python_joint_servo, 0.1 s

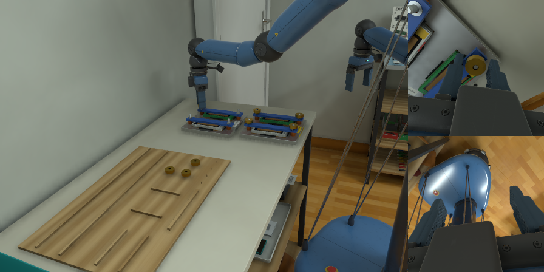R joints 16 -29 137 0 -108 -1, 243 -262 81, 0 0 -100, -26 -97 0, 94. L joints 2 40 51 0 -90 52, 658 240 63, 0 0 -100, 81 -58 0, 36. Torso joints 713. Base. Camera -324 1152 567, 66 -61 -44, -70 -71 -6
right.servo_j([0.276, -0.507, 2.390, 0.001, -1.884, -0.015])
right.gripper.move(0.094)
left.servo_j([0.042, 0.694, 0.882, 0.001, -1.573, 0.907])
left.gripper.move(0.036)
torso.move(0.713)
base.move(0.000, 0.000, 0.000)

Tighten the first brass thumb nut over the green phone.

left.servo_j([0.042, 0.693, 0.884, 0.000, -1.575, 1.409])
